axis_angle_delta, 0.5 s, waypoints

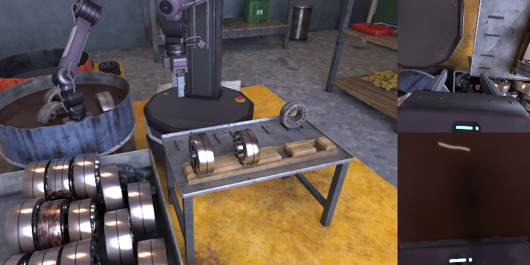R 322 -423 203, 0 0 -100, -69 72 0, 24. L 315 -6 474, 0 0 -100, 88 48 0, 80. Base. Camera 1224 264 872, -83 -18 -52, -21 98 -1

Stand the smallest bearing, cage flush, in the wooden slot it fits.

right position: -0.6 0.3 -0.9; rotation: 0.00 0.00 1.00 64.1; gripper: 6.0
left position: 0.0 0.0 0.0; rotation: 0.99 0.06 0.15 0.1
base: 0.0 0.0 0.0
